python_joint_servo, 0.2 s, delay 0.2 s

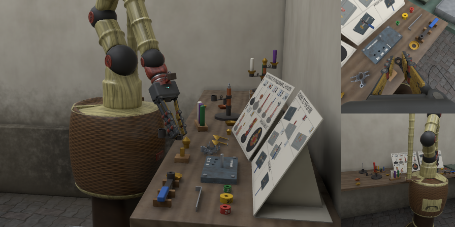R joints 28 -40 64 127 15 -7 168, 368 -190 128, 51 -31 -80, -52 -85 0, 23. Torso joints 262. Camera 945 -1457 499, -42 88 -22, 90 43 -1
arm.servo_j([0.491, -0.705, 1.123, 2.211, 0.265, -0.130, 2.924])
arm.gripper.move(0.023)
torso.move(0.262)

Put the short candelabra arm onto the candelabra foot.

arm.servo_j([0.517, -1.042, 1.369, 2.106, 0.151, 0.069, 2.979])
arm.gripper.move(0.000)
